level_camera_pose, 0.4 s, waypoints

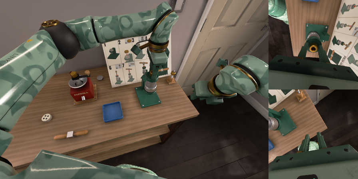R 264 373 255, 4 94 35, 100 -1 -7, 26. L 84 335 361, 0 100 0, -13 0 99, 35. Base. Camera 1381, 0 78 62, 100 0 0
R566593314504594535600499493026 L521584340500600500487500599035 B500500500

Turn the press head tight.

L521584340500600501491499600010
